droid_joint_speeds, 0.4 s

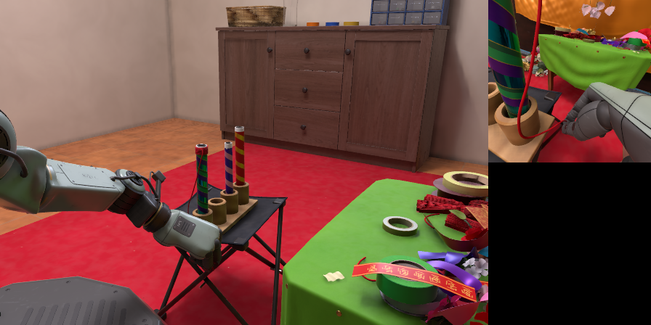R joints -61 -16 82 -51 -53 129, 353 228 276, 25 38 -89, 85 -52 1, 0, tips 20 49 149, 23 63 151, 8 54 76, -13 51 67. Torso joints 328. Camera 285 -566 765, 17 93 -31, 98 -18 0

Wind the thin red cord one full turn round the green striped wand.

[0.28, -0.04, 0.72, 0.46, -0.30, -1.30, 1.00, 0.000, 0.000, 0.000, 0.000, 0.000, 0.000, 0.000, 0.000, 0.000, 0.000, 0.000, 0.000, 0.000]
